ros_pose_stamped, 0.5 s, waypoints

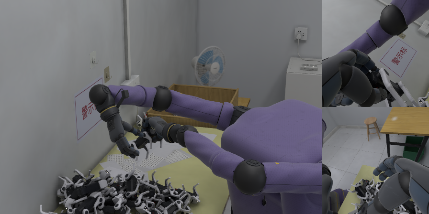R 550 -231 1078, -71 23 -67, 60 70 -39, 74, tips 16 -5 106, 26 85 107, 7 85 107. L 477 -292 1073, 31 -67 -68, -3 71 -71, 23, tips 17 -19 105, 26 -58 106, 7 -58 106. Camera 1237 1221 1778, -44 -83 -34, -88 48 -1
right_pose: {position: {x: 0.5501, y: -0.2311, z: 1.0784}, orientation: {x: -0.382, y: -0.829, z: 0.047, w: 0.405}}
right_gripper: {position: 0.0737}
right_thumb: {thumb_x: 0.0164, thumb_y: -0.0045, thumb_z: 0.1061}
right_index: {index_x: 0.0263, index_y: 0.0848, index_z: 0.1066}
right_middle: {middle_x: 0.0072, middle_y: 0.0848, middle_z: 0.1066}
left_pose: {position: {x: 0.4767, y: -0.2922, z: 1.0728}, orientation: {x: -0.076, y: 0.913, z: -0.376, w: 0.138}}
left_gripper: {position: 0.0233}
left_thumb: {thumb_x: 0.0170, thumb_y: -0.0192, thumb_z: 0.1055}
left_index: {index_x: 0.0263, index_y: -0.0581, index_z: 0.1058}
left_middle: {middle_x: 0.0072, middle_y: -0.0581, middle_z: 0.1058}

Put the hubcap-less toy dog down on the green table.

right_pose: {position: {x: 0.4921, y: -0.2705, z: 1.0699}, orientation: {x: -0.322, y: -0.839, z: 0.029, w: 0.437}}
right_gripper: {position: 0.0561}
right_thumb: {thumb_x: 0.0168, thumb_y: 0.0025, thumb_z: 0.1062}
right_index: {index_x: 0.0263, index_y: 0.0749, index_z: 0.1067}
right_middle: {middle_x: 0.0072, middle_y: 0.0749, middle_z: 0.1067}
left_pose: {position: {x: 0.4172, y: -0.2788, z: 1.0566}, orientation: {x: 0.068, y: 0.924, z: -0.299, w: 0.227}}
left_gripper: {position: 0.0085}
left_thumb: {thumb_x: 0.0198, thumb_y: -0.0489, thumb_z: 0.0949}
left_index: {index_x: 0.0263, index_y: -0.0386, index_z: 0.0966}
left_middle: {middle_x: 0.0072, middle_y: -0.0479, middle_z: 0.1027}
